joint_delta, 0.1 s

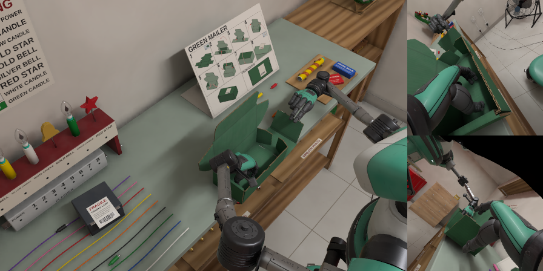R joints 28 46 8 51 129 -115 -101, 429 -405 86, 18 80 -57, -4 58 81, 93, tips 13 -7 124, 24 101 126, 6 100 125, -9 41 66, -22 39 59. L joints 98 6 -112 67 -47 46 118, 488 -129 17, 1 0 -100, 22 97 0, 55, tips 14 -12 124, 24 -83 125, 6 -80 125, -10 -41 65, -21 -39 58. Torso joints 220. Base. Camera 221 587 1142, 33 -55 -76, -86 -51 0

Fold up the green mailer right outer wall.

R535526397427537499430499t502501500i500499500m500500500r500500500l500500500 L489497495491497500492499t501499501i500502500m500499500r500500500l500500500 B500500500
